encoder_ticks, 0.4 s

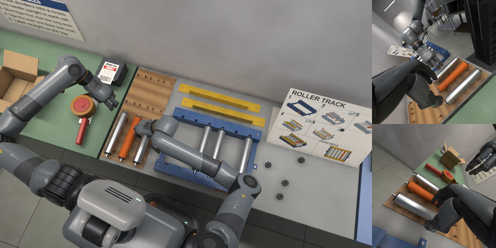R joints 53 20 -72 108 59 -58 -4, 375 188 100, -1 0 -100, -9 100 0, 47, tips 17 15 124, 26 78 125, 6 78 124, -13 40 67. L joints -15 83 18 114 121 -84 -73, 400 382 210, 1 0 -100, 0 100 0, 43, tips 17 -17 124, 26 -76 125, 6 -76 125, -13 -40 66. Torso joints 693. Base. Camera 124 -143 1221, 32 17 -93, 46 -89 -1
2652,2280,1229,3271,2721,1383,2001,47,17,15,124,26,78,125,6,78,124,-13,40,67,1878,2997,2251,3343,3426,1093,1216,43,17,-17,124,26,-76,125,6,-76,125,-13,-40,66,693,0,0,2048

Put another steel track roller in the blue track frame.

2665,2225,1204,3204,2747,1405,1934,47,17,15,124,26,79,125,6,78,124,-13,40,66,1881,2999,2247,3343,3425,1094,1218,43,17,-17,124,26,-76,125,6,-76,125,-13,-40,66,693,0,0,2048
